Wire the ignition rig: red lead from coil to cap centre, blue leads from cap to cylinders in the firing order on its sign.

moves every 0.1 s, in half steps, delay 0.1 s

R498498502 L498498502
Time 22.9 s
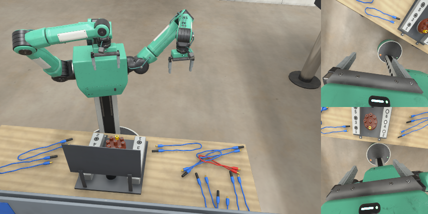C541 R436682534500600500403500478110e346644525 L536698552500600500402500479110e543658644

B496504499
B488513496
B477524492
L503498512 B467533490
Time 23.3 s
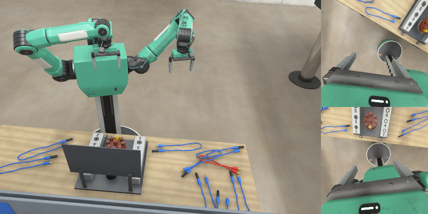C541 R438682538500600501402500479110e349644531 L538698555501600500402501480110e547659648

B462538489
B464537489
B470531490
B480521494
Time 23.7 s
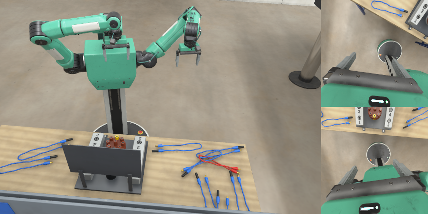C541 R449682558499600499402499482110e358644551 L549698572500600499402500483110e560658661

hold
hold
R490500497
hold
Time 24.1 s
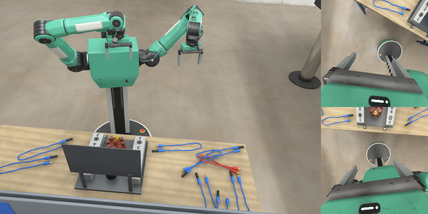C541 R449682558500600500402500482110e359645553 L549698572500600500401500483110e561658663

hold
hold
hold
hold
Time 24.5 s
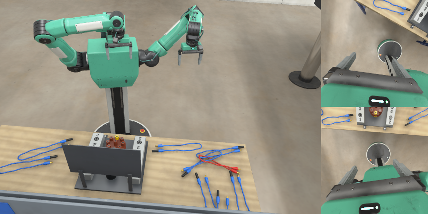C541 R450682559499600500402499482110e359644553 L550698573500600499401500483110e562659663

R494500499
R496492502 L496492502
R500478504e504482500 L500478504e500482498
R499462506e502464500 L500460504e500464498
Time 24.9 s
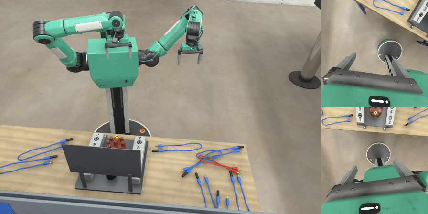C541 R450681558500600500402500482110e359644553 L550697572500600500401500483110e562658663

R498452504e502456498 L498450504e500454498
R496450502e502458498 L496450503e500456498
R496458502e502460498 L496458502e500458498
R496474502e500466496 L496472500e504466498
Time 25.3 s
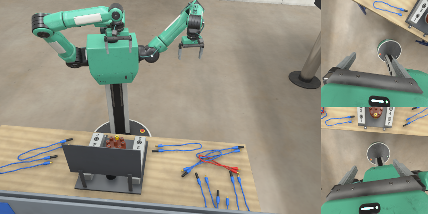C541 R450671559500600500402500482110e359636554 L550687572500600500401500483110e561650663

L498488502
hold
hold
hold
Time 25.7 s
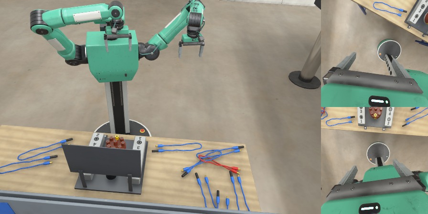C541 R450670559499600500402499482110e359632553 L550685572500600500401500483110e562646663

hold
R498498504
R500500504502500498500
R505502509507502493500
R510504513511506489500
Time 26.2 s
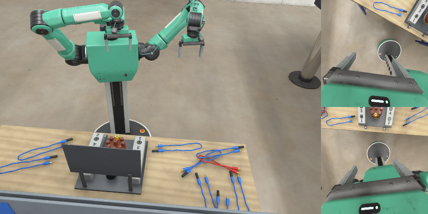C541 R450670559500600501402501482110e359632553 L550685572500600500401500483110e562646663

R516506518518510484500
R521504523524512481500
R525502529531514476500
R530496534538518472500
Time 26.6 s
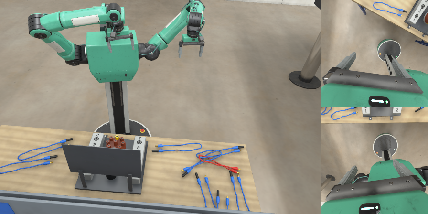C541 R456671564516597518402517492110e356637548 L550685572500600500401500483110e562646663

R532490536546524471500
R534480536552528472500
R534468534560530471500
R533452526568534472500
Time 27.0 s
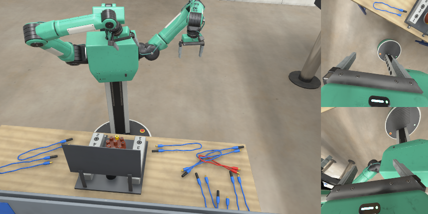C541 R463667571541579545409535521110e351646540 L550685572500600500401500483110e562646663

R528440515576538473500
R524428499583542476500e463576453
R519420480591544481500e463584453
R511416457598544486500
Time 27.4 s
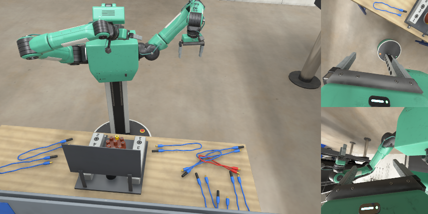C541 R469653570568536564427523565110e344660531 L550685572500600500401500483110e562646663

R502418432604542488500
R493426405610542489500
R484442381614540494500
R475466360619538496500
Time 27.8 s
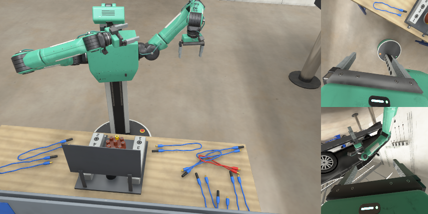C541 R470639555585491551448475582110e337673526 L550685572500600500401500483110e562646663

R464492345621538498500
R455524335621536500500
R447554335621534500500
R438586342619534500500
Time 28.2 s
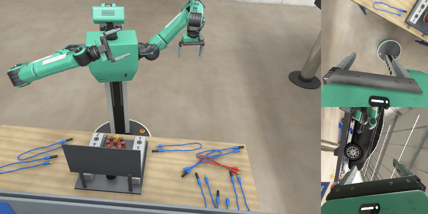C541 R462640522593464504466416542110e326692524 L550685572500600500401500483110e562646663

R433614355617534500500e456588515
R427640372615534502500e455576521
R422654396608534503500e454566527
R419664422604536504500e460564527
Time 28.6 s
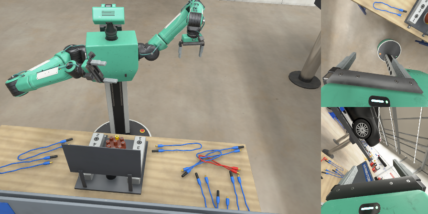C541 R446670490587487452467413463110e314714529 L550685572500600500401500483110e562646663

R416672448598536506500e460560531
R415670472592534507500e462552534
R416662492584534508500e464544534
R418652510577534511500e466538532
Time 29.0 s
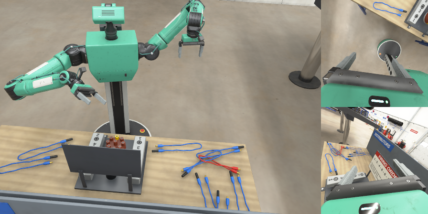C541 R430702482574525438457447427110e308723535 L550685572500600500401500483110e562646663

R420638527569532512500e472534531
R425622537563528514500e474528529
R432604542555526515500e477524525
R438586543547522514500e483516522
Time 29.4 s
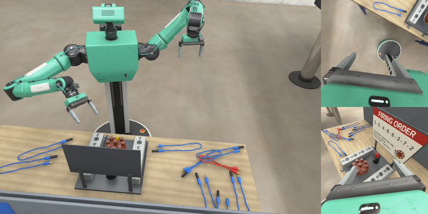C541 R414730487557560444443481420110e301730542 L550685572500600500401500483110e562646663

R447572542539520513500e483516520
R455556537533516512500e488512515
R464542532525512509500e493508511
R473528523517508506500e493502509
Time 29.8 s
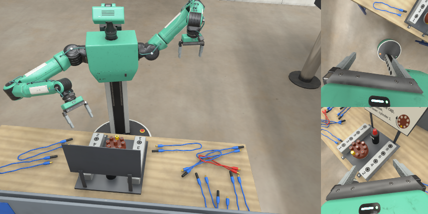C541 R404745495545578456433497426110e297734547 L550685572500600500401500483110e562646663

R484516516509506505500e498504504
hold
hold
hold
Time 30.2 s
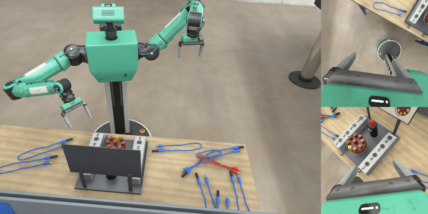C541 R401748498541582460430500428110e296734548 L550685572500600500401500483110e562646663

hold
hold
R500496504
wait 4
L504500500498500500500
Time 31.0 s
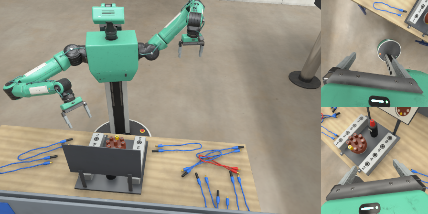C541 R401748498541582460430499428110e296734548 L550685572500600500401500483110e562646663

L512500497496502500500
L525500497494504501500
L537500494490504501500
L552502490488504501500
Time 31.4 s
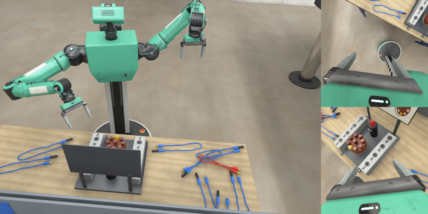C541 R401748498541582460430500428110e296734548 L553685571500600496401499485110e564648664

L562506487486506498500
L572510485484508498500
L581514482482510498500
L591522481480510498500
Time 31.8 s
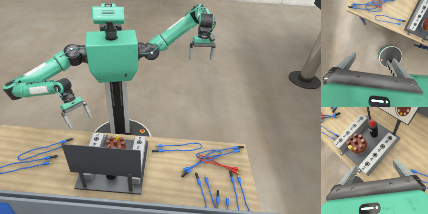C541 R401748498541582460430500428110e296734548 L567687567500599486401498490110e570657665

L599530480481510494500
L606538476481510492500
L610548473483512492500e542584485
L612562469485512490500e543592475
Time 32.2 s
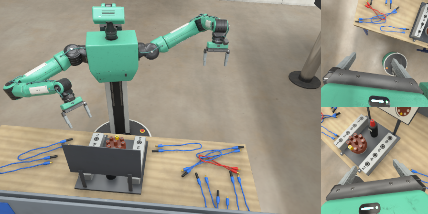C541 R401747498541582460430500428110e296734548 L589694562501596472400501498110e578671665

L611574463487514488500e540596469
L608586459488514486500e537602460
L600598452492516485500e532604453
L589606444496518481500e527604441
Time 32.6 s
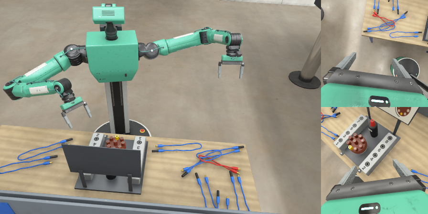C541 R401747498541582460430499428110e296734548 L614713552506592462401510510110e588697656

L578616437498522480500
L565622427503524478500e515606423
L554622422505526474500e507600412
L543618414510530471500e498594403
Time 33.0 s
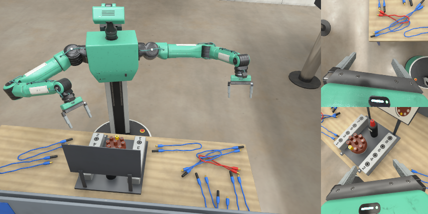C541 R401747498541582460430499428110e296734548 L629738536513592462407525528110e591718640

L537618414514532467500
L532610415519532462500
L526602417525534459500e472570394
L518592418529538457500e467562391
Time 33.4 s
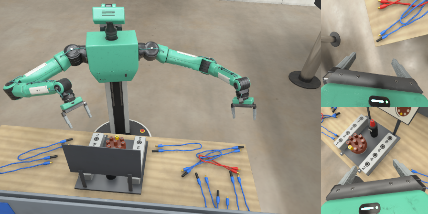C541 R401747498541582460430499428110e296734548 L637762518528591469426541553110e588734619

L504582416531540457500e461554393
L494566417533540458500e456542398
L484552417533540460500e452536400
L477538421535540460500e449528405
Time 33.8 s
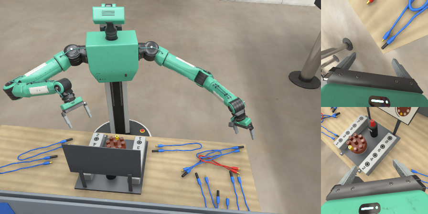C541 R401747498541582460430499428110e296734548 L636777499547586479458542581110e579743598

L471526422535538462500e446520411
L465514423533538462500e448516417
L462506429530534465500e449512425
L461498437530530467500e450508432
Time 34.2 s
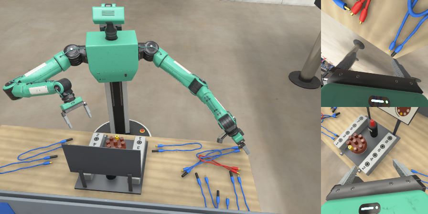C541 R401748498541582460430499428110e296734548 L630781485562576484489530595110e571746585

L463492441528528471500e451504438
L466488448523524475500e454500446
L469486456521520478500e459496455
L472484464519518480500e466496462
